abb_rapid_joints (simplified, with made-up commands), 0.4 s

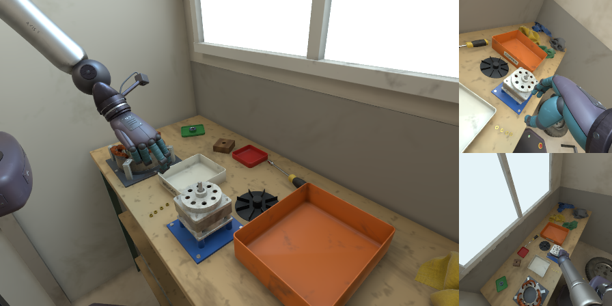R joints -55 42 -66 133 12 12 71, 400 -109 1021, 12 3 -99, 20 -98 -1, 49, tips 15 14 125, 24 77 126, 6 79 125, -10 40 66, -21 39 59. Torso joints 798. Base. Camera 221 -652 1360, 51 69 -51, 78 -62 -5
MoveAbsJ [-55.0,41.7,-65.5,133.3,12.1,12.1,70.8], v10, fine, tool0;
g_MoveTo 49.3;
Set_thumb [15.0,13.6,124.8];
Set_index [23.7,77.2,125.6];
Set_middle [6.2,78.6,125.5];
Set_ring [-9.7,39.7,65.8];
Set_little [-21.2,39.2,59.3];
Set_torso [797.8];
Set_base [0.0,0.0,0.0];

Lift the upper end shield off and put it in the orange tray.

MoveAbsJ [-29.0,45.5,-54.7,115.6,6.5,17.9,62.3], v300, fine, tool0;
g_MoveTo 43.5;
Set_thumb [15.0,16.6,124.8];
Set_index [23.7,74.9,126.0];
Set_middle [6.1,74.6,125.0];
Set_ring [-9.7,40.7,65.8];
Set_little [-21.2,39.2,60.3];
